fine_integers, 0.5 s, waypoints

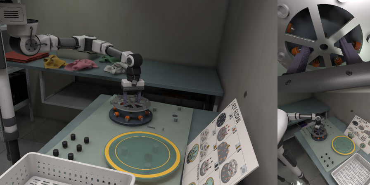R 675 -278 95, -1 -1 -100, -96 30 1, 62. Base. Camera 39 -1178 579, 56 74 -36, 81 -58 7
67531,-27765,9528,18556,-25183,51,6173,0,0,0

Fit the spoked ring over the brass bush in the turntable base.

67526,-27773,8228,18554,-25190,60,2225,-6,2,0
